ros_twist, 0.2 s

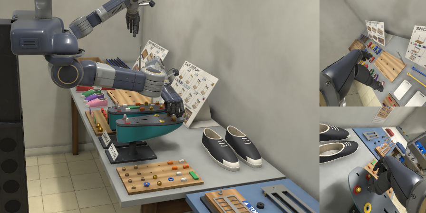R 549 -44 170, 2 -5 -100, 36 -93 5, 14, tips 17 26 107, 17 68 108, 6 43 74, -10 40 65, -22 40 58. L 540 560 428, -1 0 -100, -34 -94 1, 96, tips 15 12 123, 21 -106 124, 4 -106 125, -13 -107 122, -28 -104 102. Base. Camera -42 -1451 753, 33 88 -33, 94 -33 6

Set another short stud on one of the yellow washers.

right_twist: {linear: {x: -0.016, y: -0.023, z: 0.026}, angular: {x: 0.00, y: -0.01, z: 1.19}}
right_gripper: {position: 0.014}
right_thumb: {thumb_x: 0.000, thumb_y: 0.000, thumb_z: 0.000}
right_index: {index_x: 0.000, index_y: 0.000, index_z: 0.000}
right_middle: {middle_x: 0.000, middle_y: 0.000, middle_z: 0.000}
right_ring: {ring_x: 0.000, ring_y: 0.000, ring_z: 0.000}
right_little: {little_x: 0.000, little_y: 0.000, little_z: 0.000}
left_twist: {linear: {x: 0.000, y: 0.000, z: 0.000}, angular: {x: 0.00, y: 0.00, z: 0.00}}
left_gripper: {position: 0.096}
left_thumb: {thumb_x: 0.000, thumb_y: 0.000, thumb_z: 0.000}
left_index: {index_x: 0.000, index_y: 0.000, index_z: 0.000}
left_middle: {middle_x: 0.000, middle_y: 0.000, middle_z: 0.000}
left_ring: {ring_x: 0.000, ring_y: 0.000, ring_z: 0.000}
left_little: {little_x: 0.000, little_y: 0.000, little_z: 0.000}
cmd_vel: {linear: {x: 0.000, y: 0.000}, angular: {z: 0.00}}
